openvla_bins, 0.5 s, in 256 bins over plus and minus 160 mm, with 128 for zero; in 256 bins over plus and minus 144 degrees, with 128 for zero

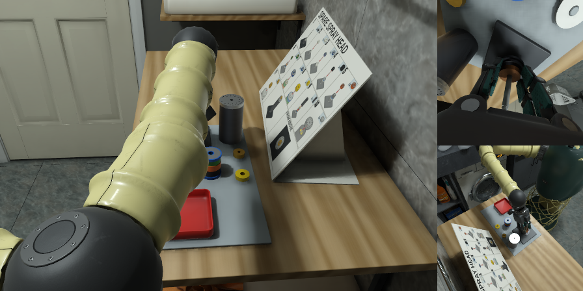R -75 -54 868, -14 52 85, -96 14 -24, 40. Camera 540, 2 -81 -59

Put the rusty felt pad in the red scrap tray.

128 128 128 128 128 128 77
